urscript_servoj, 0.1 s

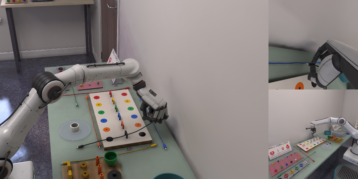R joints -25 40 63 -65 83 45, 763 173 56, -9 -17 -98, 81 -59 2, 0, tips 25 52 154, 28 79 156, 9 64 89, -15 61 80, -31 59 73. Torso joints 333. Base. Camera 307 -947 1002, 25 81 -53, 96 -28 4
servoj([-0.4295, 0.6991, 1.1008, -1.1321, 1.4480, 0.7882])
rq_move(255)
set_thumb([0.025, 0.052, 0.154])
set_index([0.028, 0.079, 0.156])
set_middle([0.009, 0.064, 0.089])
set_ring([-0.015, 0.061, 0.080])
set_little([-0.031, 0.059, 0.073])
set_torso([0.333])
set_base([0.000, 0.000, 0.0000])

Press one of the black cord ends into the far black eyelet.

servoj([-0.4531, 0.6553, 1.1774, -1.1689, 1.3910, 0.6439])
set_thumb([0.027, 0.066, 0.148])
set_index([0.029, 0.066, 0.150])
set_ring([-0.015, 0.062, 0.079])
set_little([-0.030, 0.059, 0.073])
set_base([0.000, 0.000, -0.0002])
